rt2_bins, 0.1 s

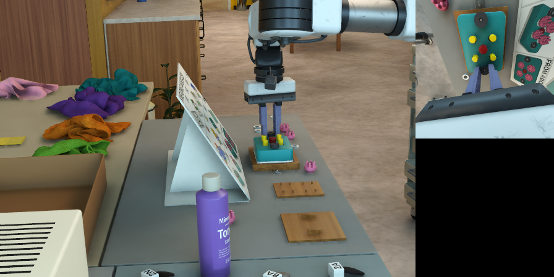R 512 -333 60, 0 1 -100, 100 -8 0, 19. Base. Camera 1008 1079 497, -23 -93 -29, -97 25 -4

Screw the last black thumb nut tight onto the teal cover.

0 128 128 128 128 127 128 233 128 128 128
